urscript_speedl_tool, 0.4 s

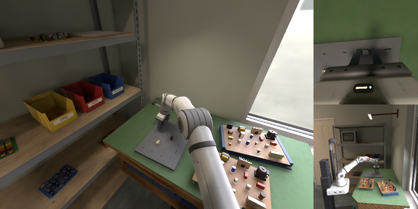R 25 627 720, -18 98 10, 49 0 87, 34. Base. Camera 659, 0 54 84, 100 0 0

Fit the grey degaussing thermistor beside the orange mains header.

speedl(in_tool([0.000, 0.000, 0.001, 0.00, 0.00, 0.00]), a=5)
rq_move(252)
set_base([0.000, 0.000, 0.000])
